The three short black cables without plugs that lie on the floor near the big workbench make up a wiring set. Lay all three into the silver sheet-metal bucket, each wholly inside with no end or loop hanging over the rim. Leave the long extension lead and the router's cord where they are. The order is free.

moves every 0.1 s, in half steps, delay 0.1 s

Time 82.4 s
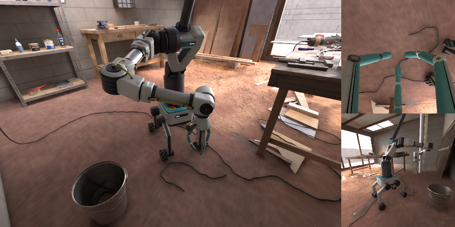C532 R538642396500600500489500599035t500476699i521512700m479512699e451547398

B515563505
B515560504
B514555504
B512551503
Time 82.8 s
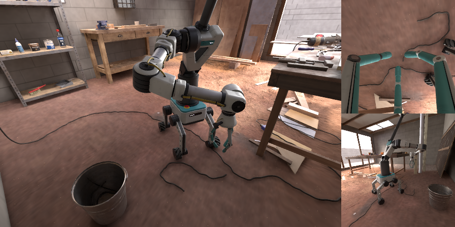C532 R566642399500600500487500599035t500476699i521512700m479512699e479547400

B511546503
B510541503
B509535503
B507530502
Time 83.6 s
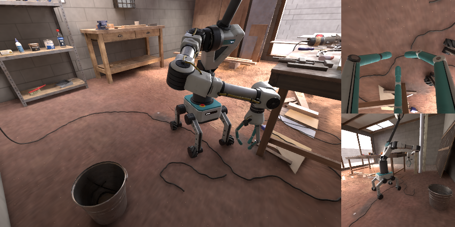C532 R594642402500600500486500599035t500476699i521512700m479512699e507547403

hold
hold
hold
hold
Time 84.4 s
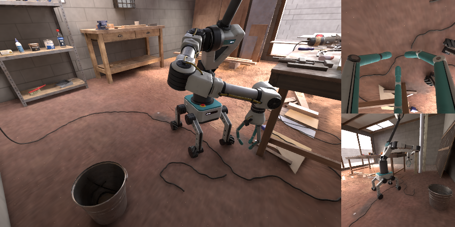C532 R594642402500600500486500599035t500476699i521512700m479512699e507547403

R492558523500452500500t500493500i506504500m494504500
R490588533500420500500
R489596535500400500500t500497500i503502500
R488594536500388500500e515532505
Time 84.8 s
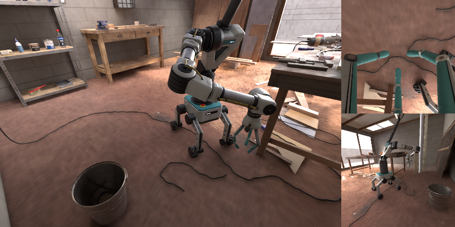C532 R592655407500600500449500586049t500469699i527516700m473516699e508552404

R489590535500384500500e518526504
R490586533498382499500e519522502
R489582530498382499500e521524503
R489578530501380498500e523524502
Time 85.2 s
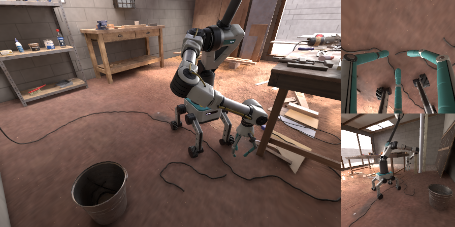C532 R590670412500600500406500533050t500468699i527516700m473516699e512556404

R490576528500380500500e525524502
R490574528500382500500e528524501
R491574529500382500500e531524503
R491576529500382500500e536524503
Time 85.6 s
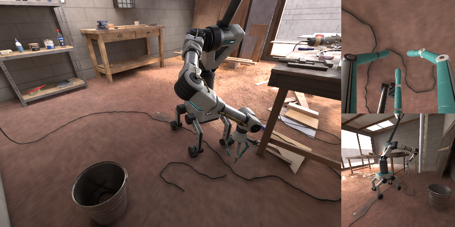C532 R588686418500600500411500455050t500468699i527516700m473516699e516560404

R491578529501380498500e540526505
R491580531501380498500e541528505
R488584532500382500500e544532509
R489590535500382500500e538550517
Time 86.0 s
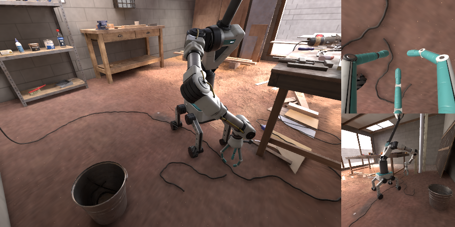C532 R587698422500600500454500411050t500468699i527516700m473516699e524564405

R486598536500384500500e534562526
R486604537500398500500e522578538
R485606539498418499500e517582545
R488596536498450499500
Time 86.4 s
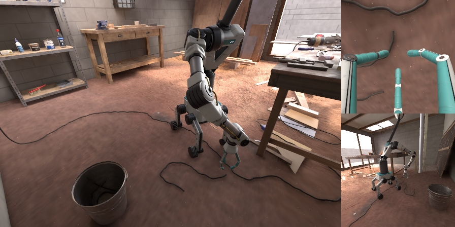C532 R584719429500600500519500402050t500468699i527516700m473516699e529576410

R491580531
R494548519
R496520509500498500500
hold
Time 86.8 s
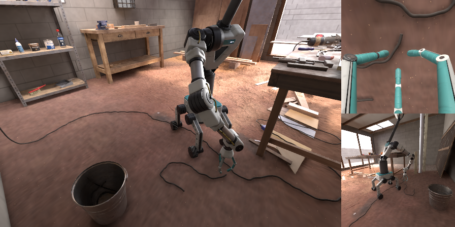C532 R583727432500600500525500403050t500468699i527516700m473516699e531583415

hold
hold
R501526503500504500500
R501554503500506500500
R501578503500508500500
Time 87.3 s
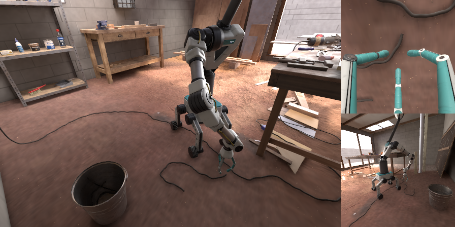C532 R583729432500600500524500403050t500468699i527516700m473516699e532586417

R500580500498508499500
R500574500
R499564502499504497500
R499548502
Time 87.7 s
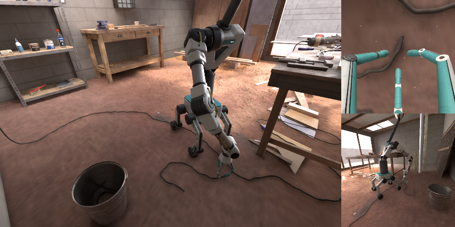C532 R583745432500600500520500402050t500468699i527516700m473516699e537596426

R497534501
R500518500498500499500
R500508500
Rt500503500i498499500m502500500
